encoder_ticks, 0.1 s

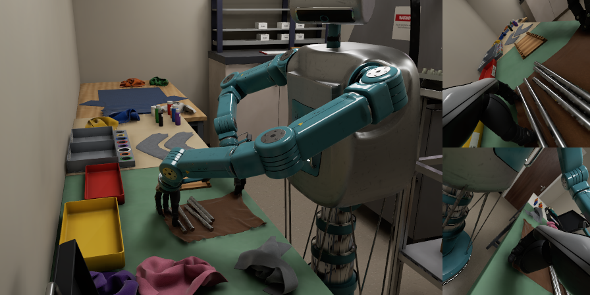R joints 56 62 -88 128 72 -38 -28, 288 -135 21, 0 6 -100, 5 100 6, 0, tips 11 53 119, 21 45 122, 3 58 126. L joints 73 12 -87 59 97 -46 -43, 539 -18 19, 0 -2 -100, -20 98 -2, 69, tips 15 -4 125, 22 -89 126, 4 -89 126. Torso joints 342. Base. Camera 712 1114 589, -27 -91 -31, -96 28 0
2685,2752,1042,3500,2866,1615,1733,0,11,53,119,21,45,122,3,58,126,2874,2182,1059,2717,3148,1527,1562,69,15,-4,125,22,-89,126,4,-89,126,342,0,0,2048

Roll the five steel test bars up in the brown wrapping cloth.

2685,2753,1042,3501,2865,1614,1734,0,18,68,110,20,35,116,4,44,120,2874,2193,1052,2745,3135,1534,1586,70,15,-4,125,22,-89,126,4,-89,126,342,0,0,2048
